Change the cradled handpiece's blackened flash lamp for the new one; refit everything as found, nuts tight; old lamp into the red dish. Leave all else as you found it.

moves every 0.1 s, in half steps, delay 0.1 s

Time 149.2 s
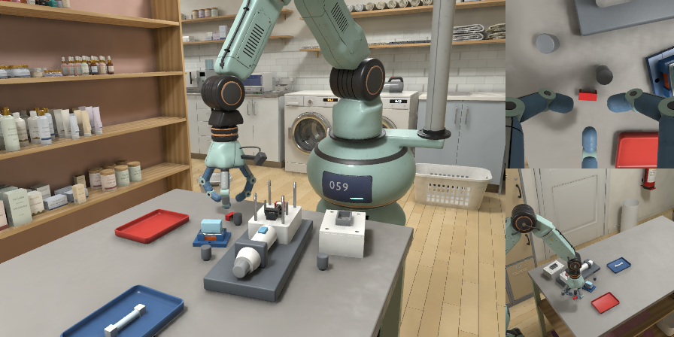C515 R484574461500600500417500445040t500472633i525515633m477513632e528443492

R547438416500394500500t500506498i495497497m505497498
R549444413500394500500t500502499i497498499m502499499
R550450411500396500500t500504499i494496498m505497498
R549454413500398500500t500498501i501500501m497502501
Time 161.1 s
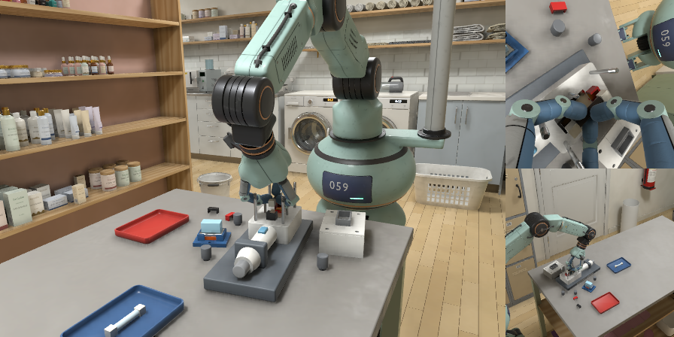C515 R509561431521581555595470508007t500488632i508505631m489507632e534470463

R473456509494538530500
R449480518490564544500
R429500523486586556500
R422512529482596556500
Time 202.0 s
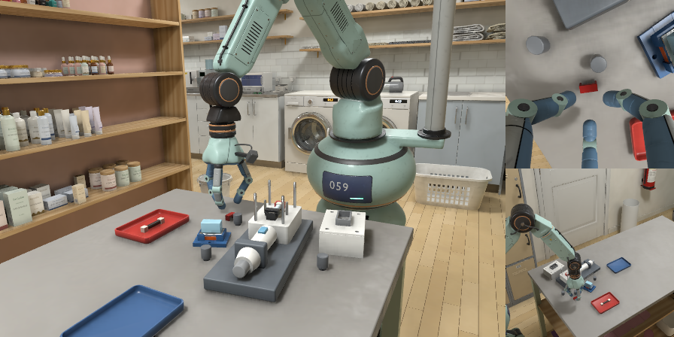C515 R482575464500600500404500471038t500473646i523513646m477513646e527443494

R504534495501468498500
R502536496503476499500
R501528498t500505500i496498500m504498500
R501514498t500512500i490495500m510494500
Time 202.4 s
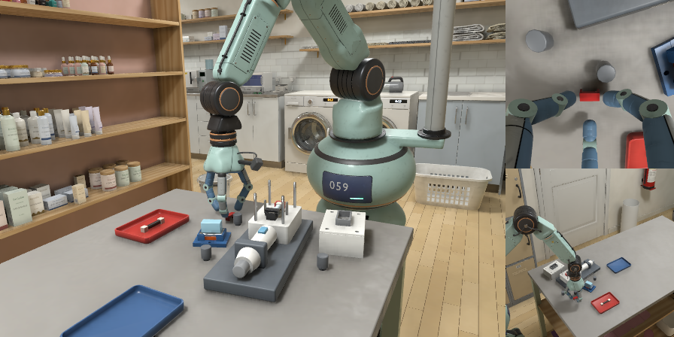C515 R482580463500600501410501457038t500473646i523513646m477513646e524446491

R500504500i490495500
Rt500502499i496498499m503498499
Rt500503497i494493495m504498497
R500502500t500505496i493491494m504498496
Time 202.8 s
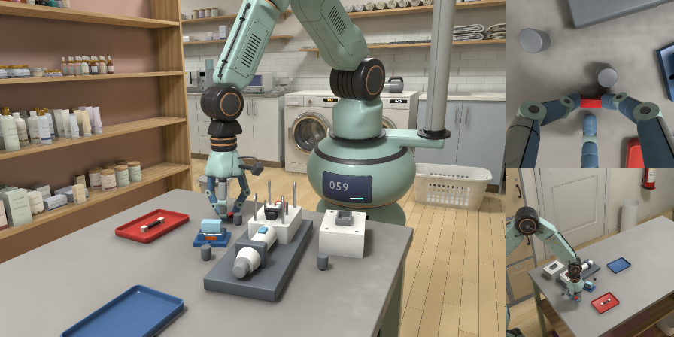C515 R482582463500600501410500457024t500480647i518513648m485508646e524447491

R500500500t500509497i492491496m507496497
R500492500m505497498
R500484500t500509497
R500474500i493490496
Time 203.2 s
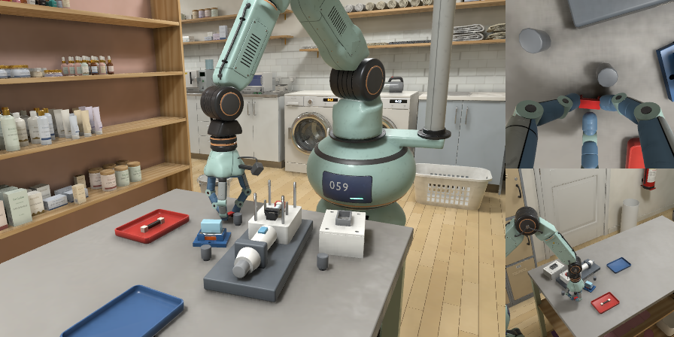C515 R482581463500600501410500457019t500479646i516512646m491505643e524447491

R500470500
R502480501
hold
hold
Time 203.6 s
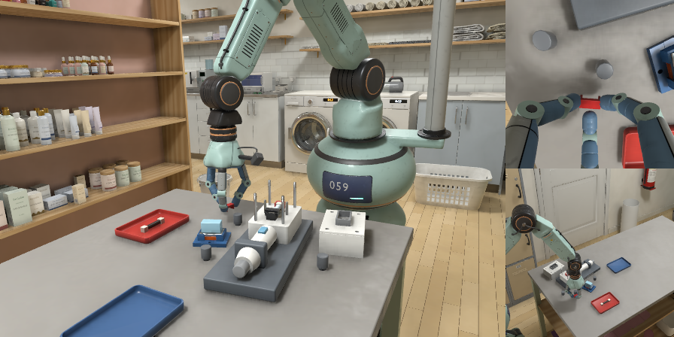C515 R483576463500600501410500457018t500480646i516512647m492505642e526444493

R498500499i494489495
R500496500498502499500
R503478499498514499500
R504454495499530502500
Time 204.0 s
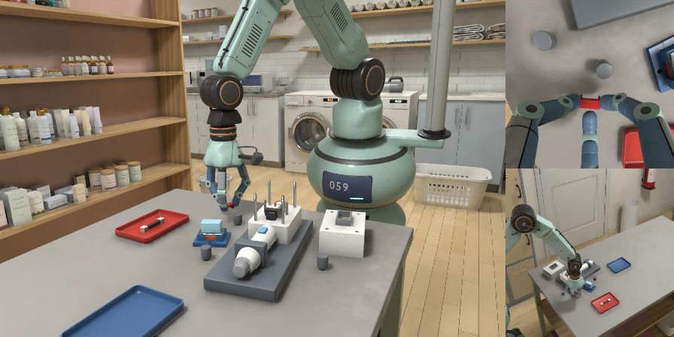C515 R482576463500600500410500457018t500480647i517512646m492505642e526444493

R519428485499550502500
R535410473498566499500
R556414454498576499500
R572430439498580499500
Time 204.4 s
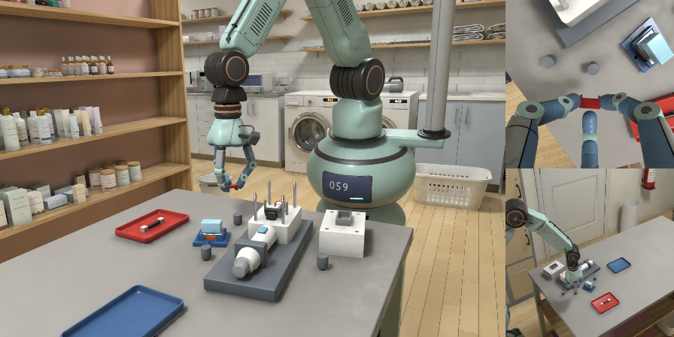C515 R485564461499600500401499485018t500480647i517512646m492505642e535436497

R584450428499580497500
R586468428497576496500i494488496
R572490439496566498500
R556510454498552499500
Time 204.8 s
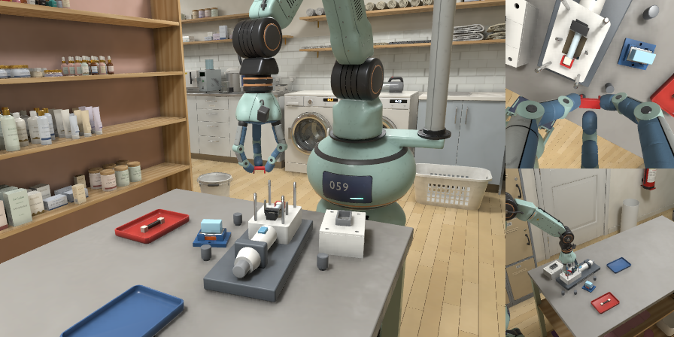C515 R504549445499600499412500548018t500480647i517512646m492505642e547430498

R534538472499536497500
R513558486498520499500
R502558496498508499500
R500546500
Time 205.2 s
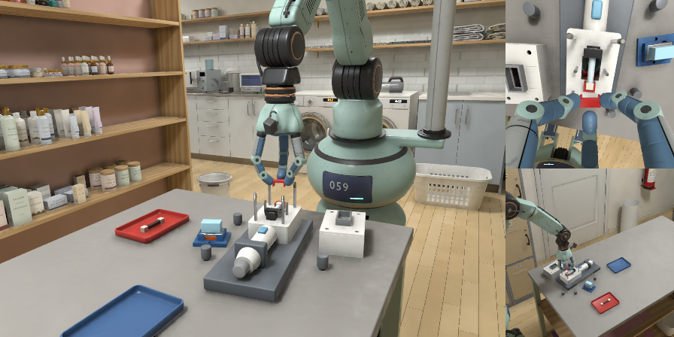C515 R512556438499600498430500571018t500480647i518511647m492505642e547433492

R499524502
R500508500
hold
hold
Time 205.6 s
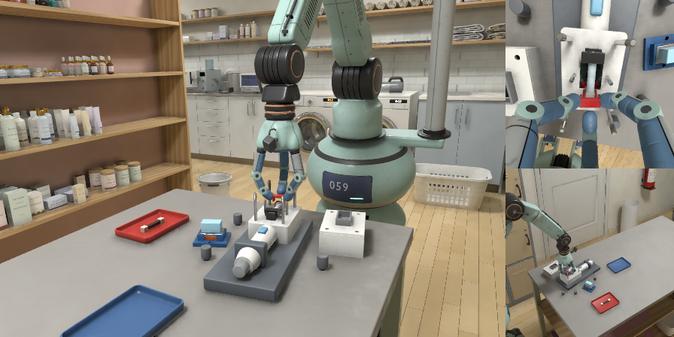C515 R512563438499600498430501572018t500480647i518511647m492505642e545436489

R502502501503508499500
R504506502504512500500i491488494
R504508502503508499500t500509496m501499499
R502506501
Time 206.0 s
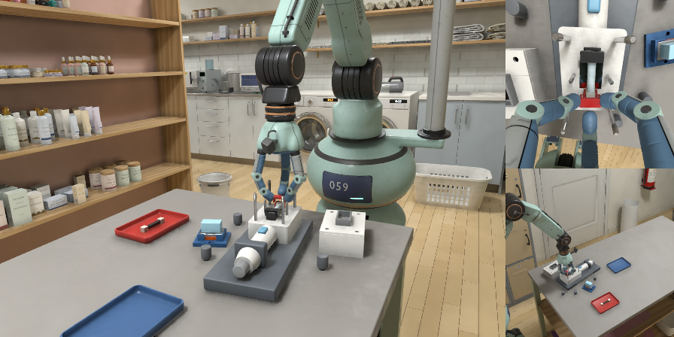C515 R512563439500600500434500575018t500480647i518511647m492505642e545436488

R499506502
hold
R500506500
hold
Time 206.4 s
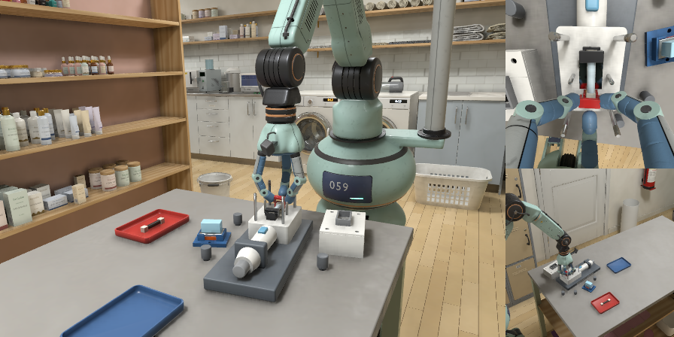C515 R513564439500600500435500576018t500479647i518510646m492504641e545437488

R500510500
R499512502
Ri494489496
hold
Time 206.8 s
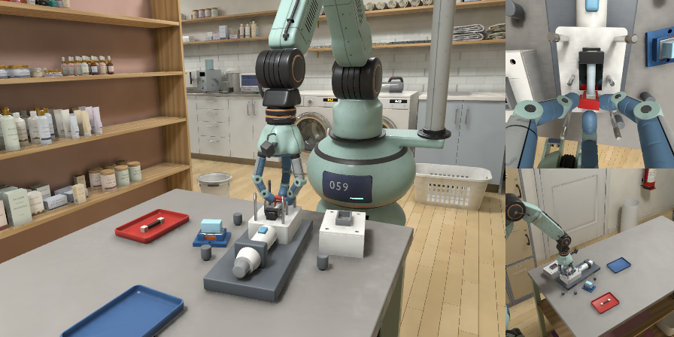C515 R512565439500600500435500576017t500478647i517510645m492504641e544437488

hold
R502488501
R502466501t499511496i495490498
R500446500
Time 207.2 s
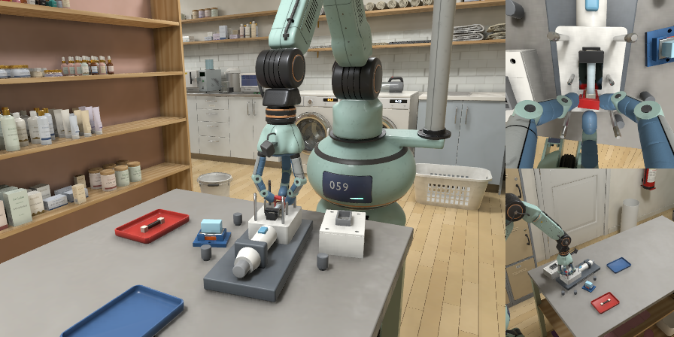C515 R512564439500600500435500576018t500478647i517510645m492504641e545436488

R500442500t499510496i492489495
R500480500
R498526499
R498544499
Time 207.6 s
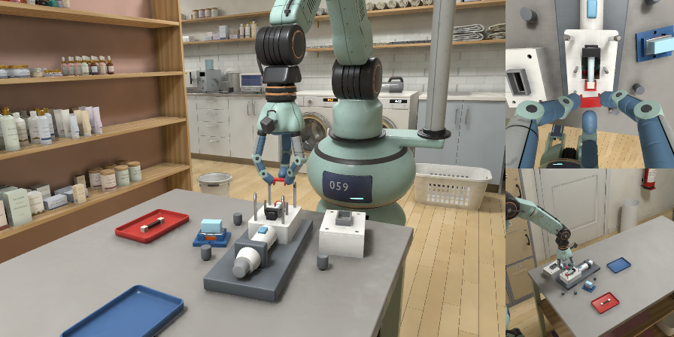C515 R513555439500600500435500576018t500480646i520510647m492504641e548433493

R500538500
R502522501i490489494
R500508500
hold
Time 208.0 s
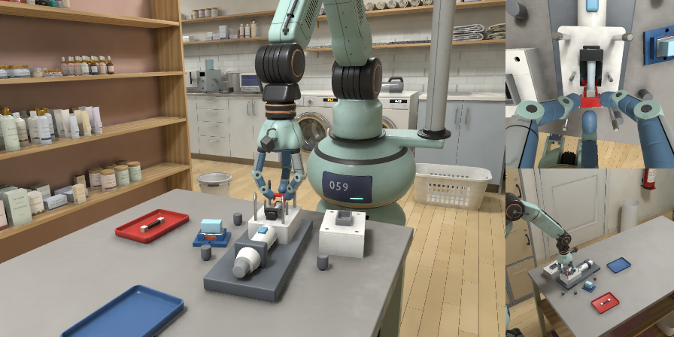C515 R513562439500600500435500576018t500480646i520510647m492504641e545436489

R500500500
R500500500500502500500
R500504500504508500500
R500506500507514499500
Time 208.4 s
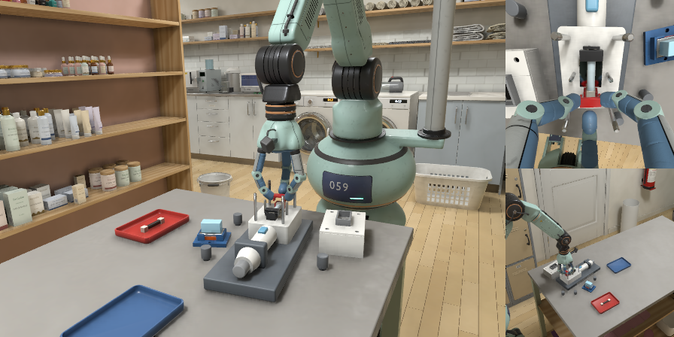C515 R513563439500600500435500576018t500480646i520510647m492504641e545436489

R501506498505510498500i489490494
R501506498
R500506500
hold
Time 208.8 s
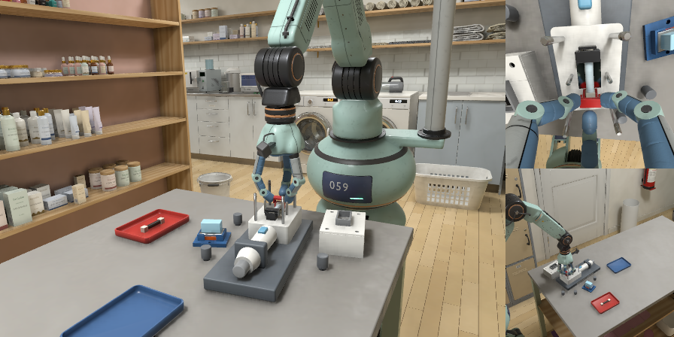C515 R513564439501600504440498580018t500480646i519511647m492504641e544438487

R500502500
R500504500
R500506500
R500506500
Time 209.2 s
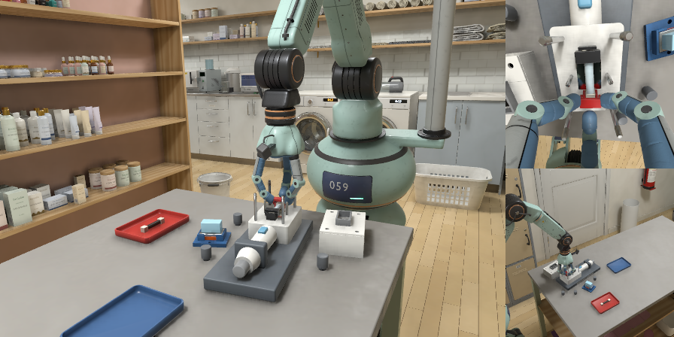C515 R513565439501600504440498580018t500480646i519511647m492504641e544438487

hold
hold
R499502502t500506497i492492496
Rt500502499i497497499
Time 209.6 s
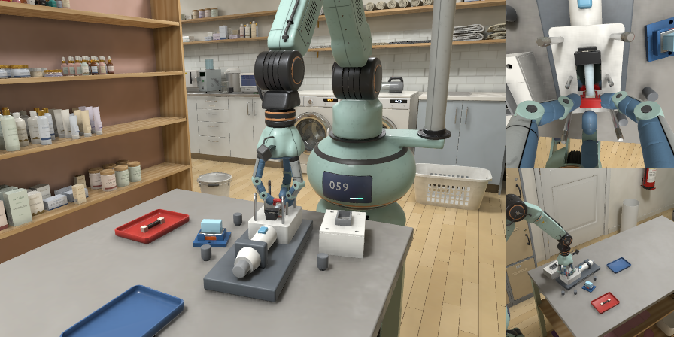C515 R513565439501600503440498580017t500480646i519511647m492504641e544438486

Rt500499500i501501500m499501500
Rt500497500i503502500m497502500
Rt500495500i505502500m495503501
R500502500t500495500i505502500m490506503
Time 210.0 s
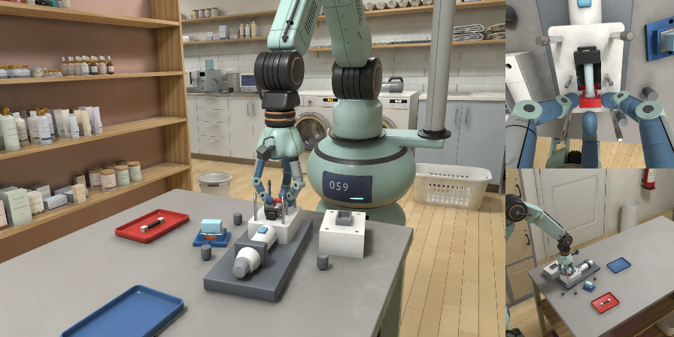C515 R513565439501600503440498580022t500477646i520513647m491505641e544438486

Rt500497500i502501500m490506504
Rm491505504
Ri499499500m494504503
hold
